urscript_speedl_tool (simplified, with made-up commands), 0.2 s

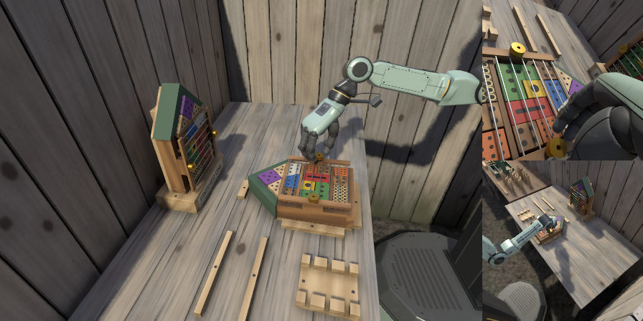R 195 520 710, 0 100 1, -91 1 -40, 32, tips 19 30 148, 30 82 150, 9 82 150, -13 48 80. Base. Camera 637, -6 59 80, 99 10 0

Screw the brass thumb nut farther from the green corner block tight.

speedl(in_tool([0.001, 0.002, -0.001, -0.01, 0.00, -1.35]), a=5)
rq_move(183)
set_thumb([0.000, 0.000, 0.000])
set_index([0.000, 0.000, 0.000])
set_middle([0.000, 0.000, 0.000])
set_ring([0.000, 0.000, 0.000])
set_base([0.000, 0.000, 0.00])
